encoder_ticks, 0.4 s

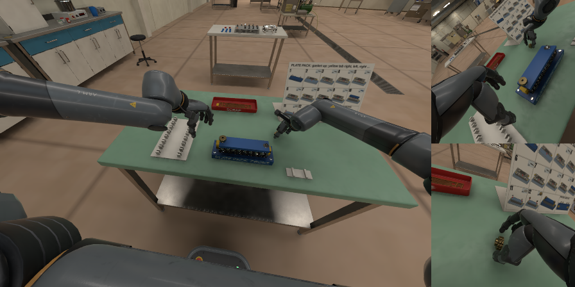R joints 63 62 -70 77 -121 49 -106, 692 -230 25, 10 26 -96, 88 -47 -4, 28, tips 17 15 123, 26 77 125, 6 44 75, -13 40 66. L joints 107 86 -110 137 64 -39 60, 516 122 174, 0 -4 -100, -89 45 -2, 70, tips 16 -3 123, 27 -90 125, 6 -90 124, -16 -90 121. Torso joints 640. Base. Camera 127 11 542, 65 9 -75, 14 -99 0
2770,2748,1254,2925,672,2610,846,28,17,15,123,26,77,125,6,44,75,-13,40,66,3270,3031,791,3605,2781,1600,2728,70,16,-3,123,27,-90,125,6,-90,124,-16,-90,121,640,0,0,2048

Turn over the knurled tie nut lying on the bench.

2659,2794,1307,2917,833,2405,769,29,17,15,123,26,77,125,6,44,74,-13,40,66,3270,3030,791,3605,2781,1599,2729,70,16,-3,123,27,-90,125,6,-90,124,-16,-90,121,640,0,0,2048
